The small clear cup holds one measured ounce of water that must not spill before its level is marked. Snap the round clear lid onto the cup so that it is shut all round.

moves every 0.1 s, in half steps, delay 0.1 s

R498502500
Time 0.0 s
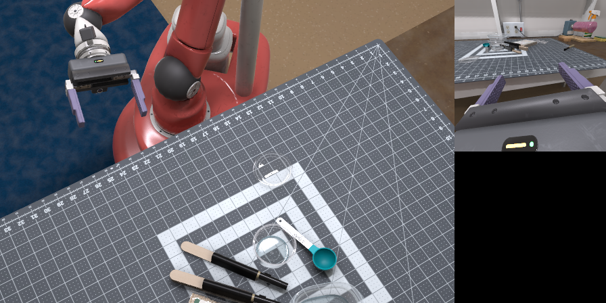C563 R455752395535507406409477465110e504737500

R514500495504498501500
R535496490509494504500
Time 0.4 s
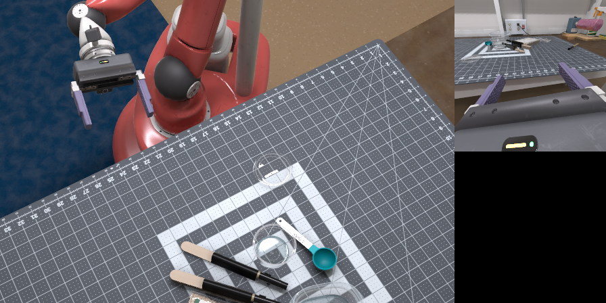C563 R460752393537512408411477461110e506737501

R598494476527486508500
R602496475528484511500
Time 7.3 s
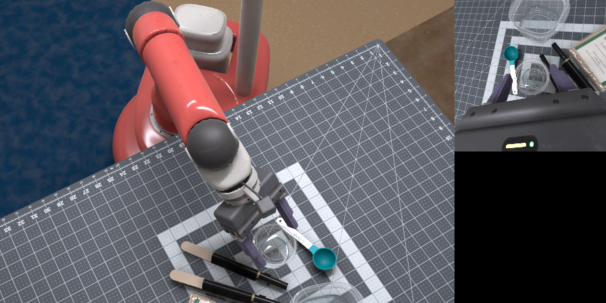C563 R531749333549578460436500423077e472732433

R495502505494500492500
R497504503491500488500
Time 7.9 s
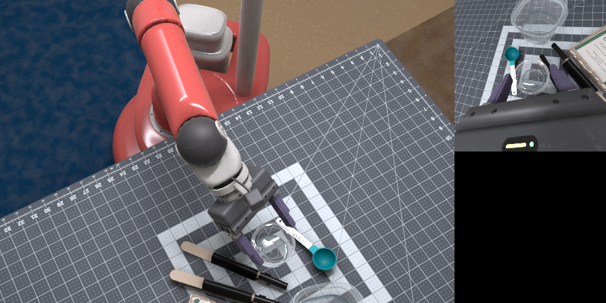C563 R530750334554571455436500423077e472729441

hold
R500508500e492502498
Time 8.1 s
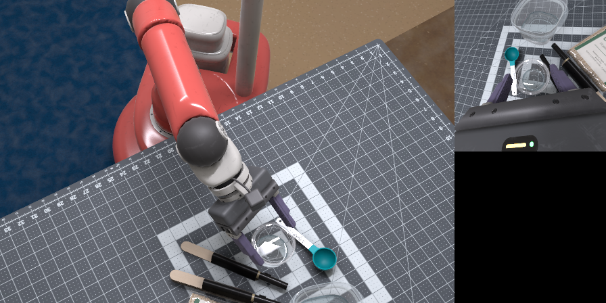C563 R530750334554571455436500423077e472729441

R500514500e492502498
R502518500
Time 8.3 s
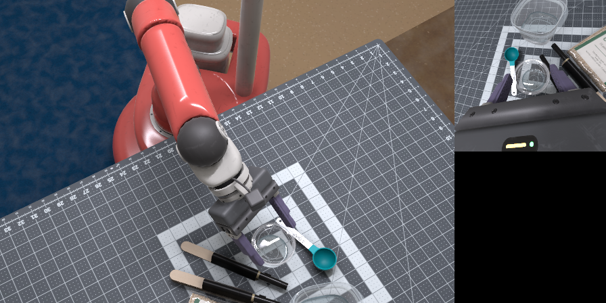C563 R530750334554571455436500423077e472729441

R502522499502500500500
R502522499
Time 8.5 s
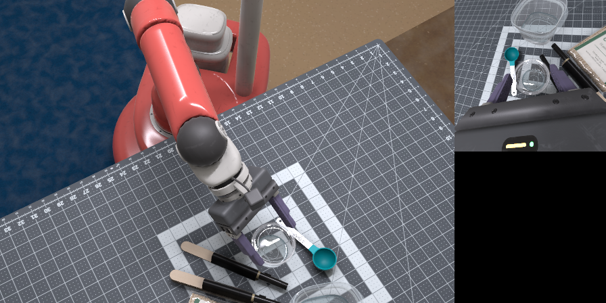C563 R530750334555570454436499423078e471729441

hold
hold
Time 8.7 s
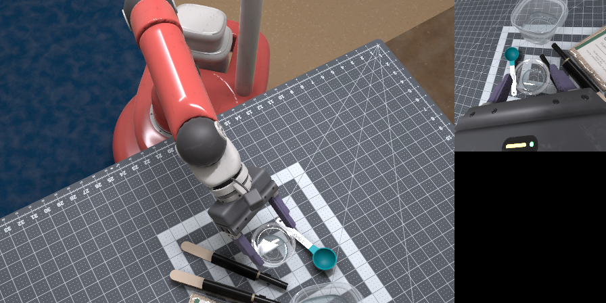C563 R530751334555570454436500423077e471729441

R500512498
R498504500
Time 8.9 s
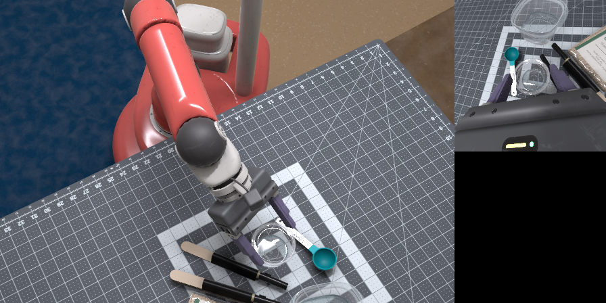C563 R530751334555570454436500423077e471729441

R498498501
R498492501
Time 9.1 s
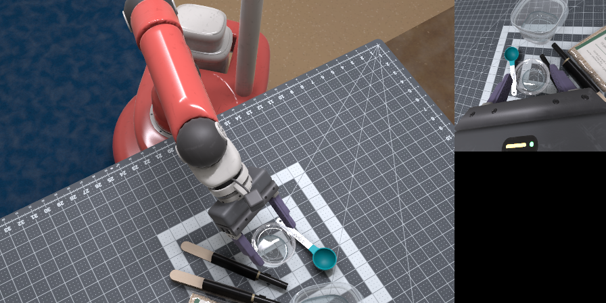C563 R530751334555571455436500423077e471730441

hold
hold
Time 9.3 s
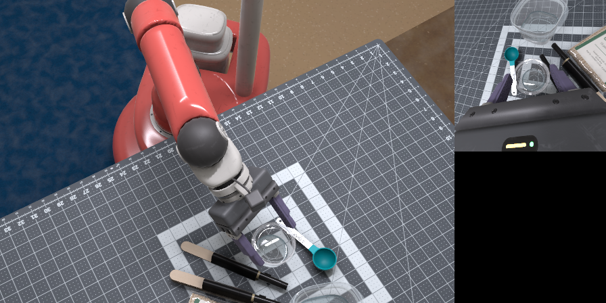C563 R530750334554571455436500423077e471730440

hold
R499500504
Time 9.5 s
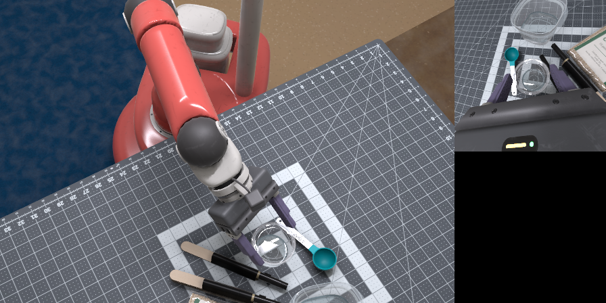C563 R530750334554571455436500423077e471730440

R499504504
R500504502
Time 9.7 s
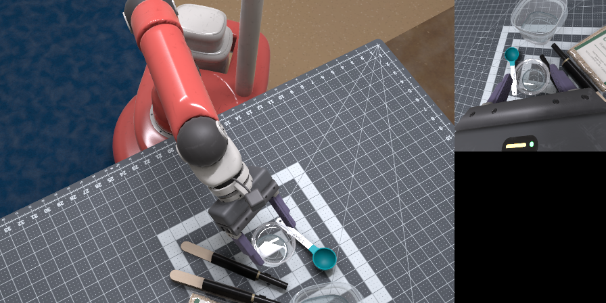C563 R530750334554571455436500423077e471730440

R498504500
R498502501
